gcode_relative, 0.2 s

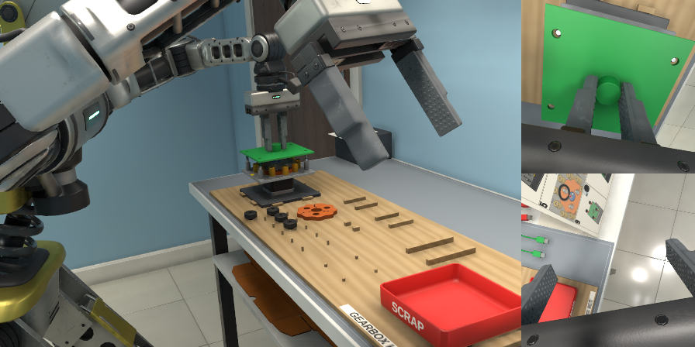R 470 -514 289, 37 -41 -83, -74 -67 0, 110. L 437 228 124, 0 0 -100, -96 -29 0, 23. Base. Camera 328 -906 378, 6 96 -27, 99 -8 -8

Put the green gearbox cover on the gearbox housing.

T2 G91 G1 X0.2 Y0.1 Z-5.7 A0.0 B0.0 C0.0 S0.0
